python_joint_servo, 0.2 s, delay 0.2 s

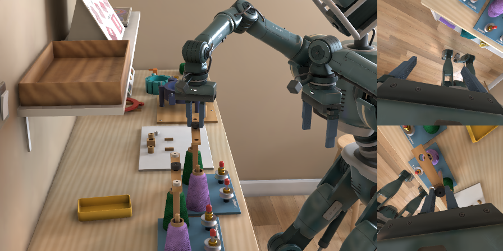R joints 123 4 -125 68 -47 78 167, 525 -27 237, 0 0 -100, 88 -48 0, 24. L joints 127 71 -92 125 -61 109 -122, 307 286 301, 0 0 -100, 0 -100 0, 110. Torso joints 338. Base. Camera 964 1445 830, -25 -90 -36, -96 27 0
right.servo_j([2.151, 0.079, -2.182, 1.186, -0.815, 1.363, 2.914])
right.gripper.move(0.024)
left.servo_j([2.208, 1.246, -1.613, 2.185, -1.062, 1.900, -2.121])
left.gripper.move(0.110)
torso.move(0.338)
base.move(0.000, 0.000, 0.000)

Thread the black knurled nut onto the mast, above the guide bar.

right.servo_j([2.160, 0.067, -2.204, 1.181, -0.790, 1.354, 3.000])
right.gripper.move(0.014)
left.servo_j([2.207, 1.247, -1.614, 2.187, -1.063, 1.898, -2.121])
